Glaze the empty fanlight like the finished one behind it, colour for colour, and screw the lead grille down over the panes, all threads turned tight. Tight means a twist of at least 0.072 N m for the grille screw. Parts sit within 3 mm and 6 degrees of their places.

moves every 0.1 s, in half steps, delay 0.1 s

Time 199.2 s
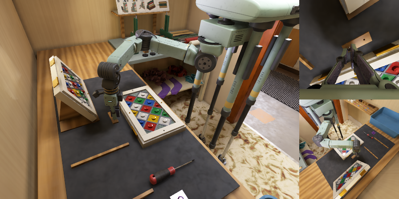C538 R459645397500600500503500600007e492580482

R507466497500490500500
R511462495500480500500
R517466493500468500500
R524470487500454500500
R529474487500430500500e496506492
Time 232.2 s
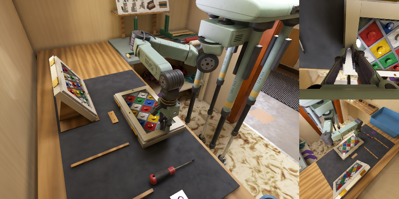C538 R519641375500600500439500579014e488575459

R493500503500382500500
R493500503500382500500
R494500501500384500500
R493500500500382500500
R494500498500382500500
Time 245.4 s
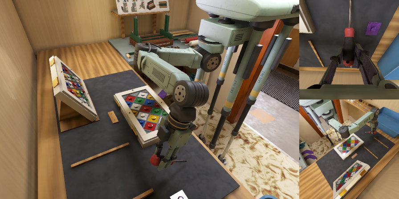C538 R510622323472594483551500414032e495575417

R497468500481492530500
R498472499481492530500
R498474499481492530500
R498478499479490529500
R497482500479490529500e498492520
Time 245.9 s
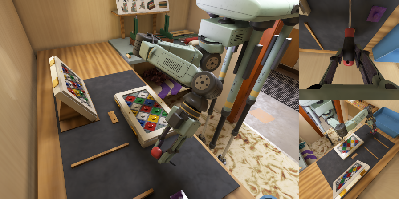C538 R510614323449578464558500418032e495567423

R497486500477490528500
R497490500477490528500
R497494500479490527500
R497500500481492523500
R498504499486494517505
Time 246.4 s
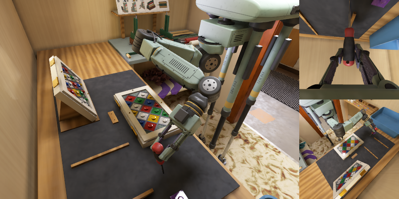C538 R509611324436554445565500424032e494565428

R498508499490496510500
R498508499495498507500
R499512502
R502516501
R502518501
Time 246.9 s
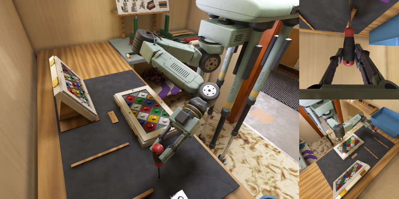C538 R509613323433544440567500426033e494566429

R500518500
hold
R498518499502500497500
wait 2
R500516503507500493500
R504516505513500489500
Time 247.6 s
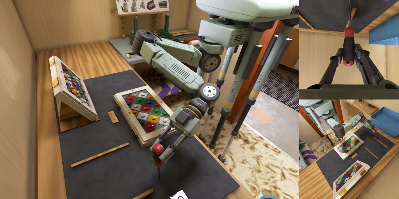C538 R509613323433543440567500426032e494567428

R506516509517500483500
R511516513522500479500
R511516515523502477500
R511516515526502477500
R513518517527500475500
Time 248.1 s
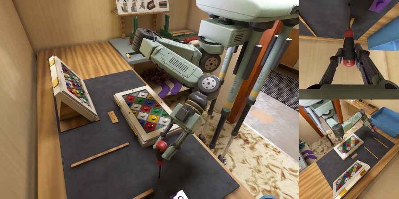C538 R511612325441559446567498425033e494565430

R513518517529500474500
R513518517529500474500e497512493
R512520514527500475500
R512520514527500475500
R511520515527500475500
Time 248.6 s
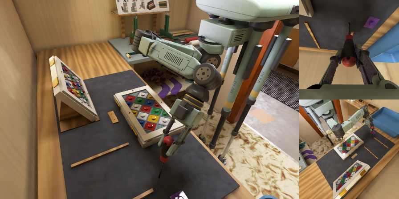C538 R515613329456580460567499426032e493566430

R510520514526500474500
R510520514527500475500
R507520510524502480500
R507518507519502484500
R502516504513500489500
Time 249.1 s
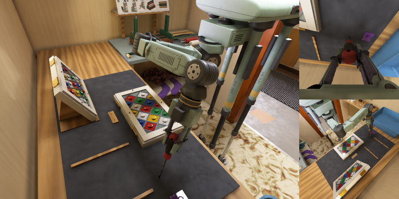C538 R519614332474594476567499425032e494568427

R499514502507500493490
hold
hold
hold
hold
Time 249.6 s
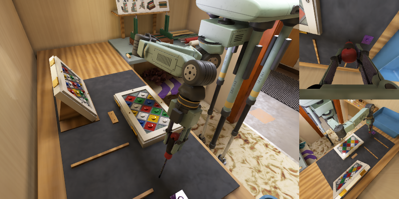C538 R519615333479596480567499426031e494569426

hold
R496494499
R496476499504498501500
R499452502507490500500
R502440511507480500500
R499444522509474501500
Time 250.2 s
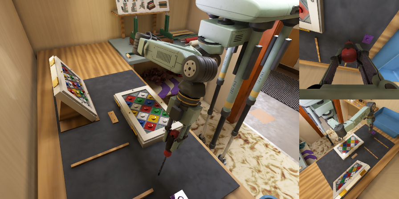C538 R519608333479596482570502429031e495565425

R497454532512468501500
R499464539516466499500
R499474543516466499500
R499482546514466498500
R498486548515466496500
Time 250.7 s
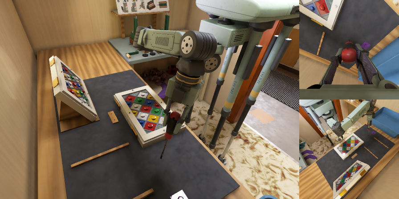C538 R519598341484598487587508451031e495562430

R498490548516466494500
R499494546515466493500
R499498546515466493500e496494534
R498500548513466495500e499488536
R498500548512466494500e494500533
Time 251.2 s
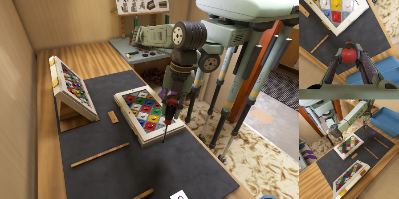C538 R518596355492600497599508485031e493562439

R500502549510466493500
R501506550510468493500
R502510548509472494500
R502512536506482495500e495510528
R501514523505490496500e499498522
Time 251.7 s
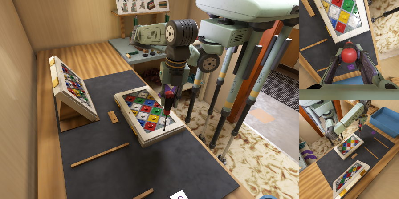C538 R518597367497600503599503512031e491566445

R497512510504496498500e504486515
R499508502e505484511
R500504500e504490505
hold
hold
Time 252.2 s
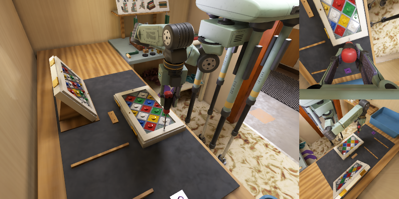C538 R518600370499600506599500517031e491564449

hold
R500504503
R501506506
R501508506
R500508503
R500510500500506500500
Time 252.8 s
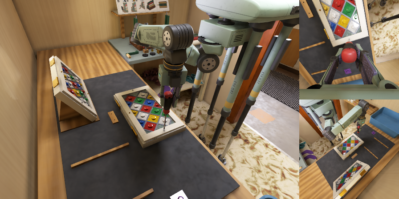C538 R518601371499600506599500517031e491564450

R498510499500514500500
R497510500500524500500
R497512500500538500500
R494512501500568500500
R492512501501594498500
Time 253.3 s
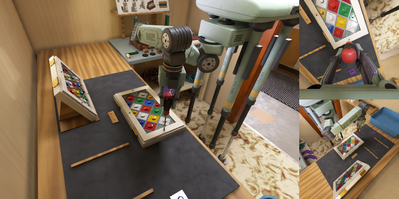C538 R518602371500600506600501499031e491563451

R490512503501610498500e515464530
R492512504500612500500e515466530
R493512507500610500500e505492528
R494512508500612500500e497510525
R494512508500612500500e498508523
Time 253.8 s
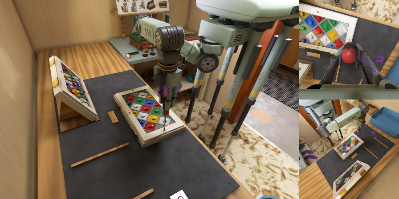C538 R516603372505600504557500418031e494556457

R497512508500614500500e497510525
R499512509500612500500e494518523
R501512508500610500500e499508522
R503512507500612500500e499508519
R505512506502614501500e497512515
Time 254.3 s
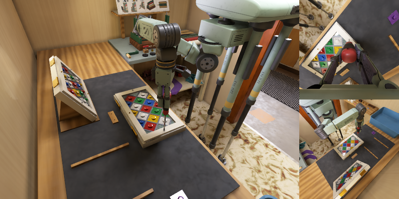C538 R516603375506600497460500408031e494558463

R505512506500612500500e501504513
R507512505500610500500e500502510
R506512502501614498500e499506502
R507512500503612500500e501498498
R507512500503600500500e497502493
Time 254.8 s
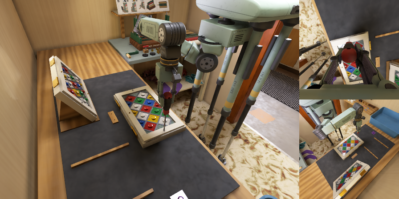C538 R517603376501600493401500487031e494559466

R508512499502590501500e499496494
R505512496503582500500e497502488
R505512496501582498500e501496488
R503512495501582498500e496504485
R503512495501584498500e499500484
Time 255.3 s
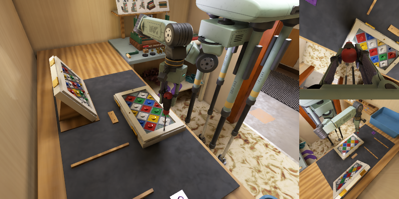C538 R519603375496600495423501564031e494557464

R503512495501584498500e496506482
R503512495500584500500e497502483
R502510494501582498500e500496483
R500510493501582498500e498500482
R499510492501584498500e503492485
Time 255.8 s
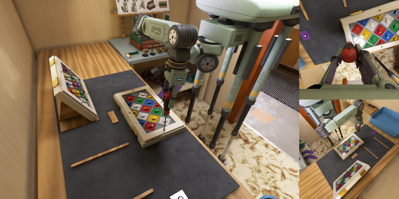C538 R520603374494600498487501599031e494556459

R497510493501580498500e496506485
R500500500500482500500e498504503
hold
R500500503
hold
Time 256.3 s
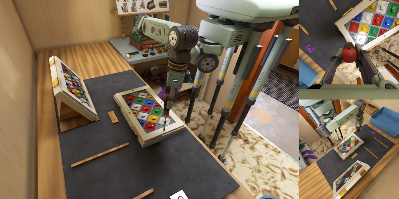C538 R520603373494600500510500599031e495556457

hold
R502506501500502500500
R502510501500508500500
R500512500500522500500
R498512499501532498500e496508495
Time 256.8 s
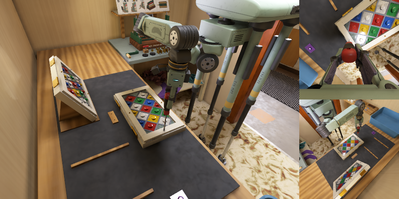C538 R520603374493600500512501599031e495555458

R498512499501530498500e490520490
R498512499501524498500e490522490
R498512499501514498500e493514495
hold
hold
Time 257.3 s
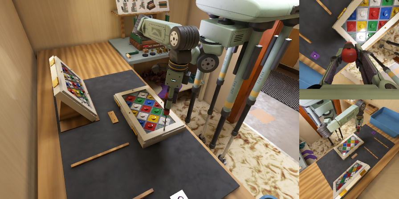C538 R520603373493600501532501595031e494557456

R499506502501496498500
R499502502501488498500
R499496502
R499492502500496500500
R499488502
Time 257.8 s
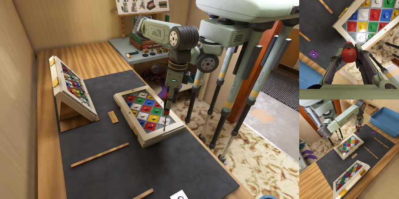C538 R520602373494600501527501596031e494557456

R500490500
R500494500
hold
hold
R500488500
